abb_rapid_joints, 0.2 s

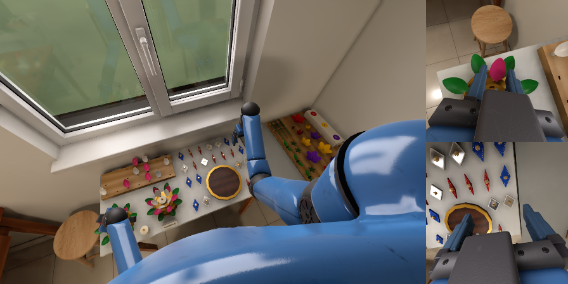R joints 16 18 90 0 -108 -16, 523 -341 964, 0 0 -100, 0 -100 0, 94. L joints 17 -14 97 -34 -59 60, 381 418 842, 26 58 -78, 91 -42 -1, 37. Torso joints 791. Base. Camera 97 -23 1705, 52 -18 -83, -33 -94 0
T_ROB_R: MoveAbsJ [15.8,18.1,90.3,0.0,-108.4,-15.8], vmax, fine, tool0;
T_ROB_R: g_MoveTo 94.0;
T_ROB_L: MoveAbsJ [16.9,-14.5,96.7,-33.7,-59.2,60.0], vmax, fine, tool0;
T_ROB_L: g_MoveTo 37.2;
Set_torso [791.4];
Set_base [0.0,0.0,0.0];

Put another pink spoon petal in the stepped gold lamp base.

T_ROB_L: MoveAbsJ [16.4,-14.8,100.3,-32.5,-61.6,57.5], vmax, fine, tool0;
